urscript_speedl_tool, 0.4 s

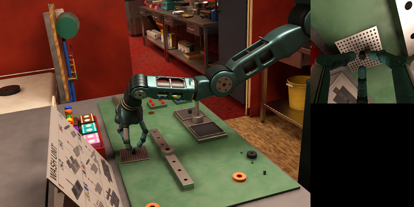R -130 554 1025, 0 100 0, 75 0 -67, 30, tips 0 -23 152, 20 12 153, -20 12 152. Base. Camera 1487, -3 37 93, 100 9 0

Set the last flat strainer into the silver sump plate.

speedl(in_tool([0.000, 0.000, 0.046, 0.00, 0.00, 0.00]), a=5)
rq_move(228)
set_thumb([0.000, 0.014, 0.002])
set_index([-0.016, -0.008, 0.000])
set_middle([0.013, -0.007, 0.003])
set_base([0.000, 0.000, 0.000])
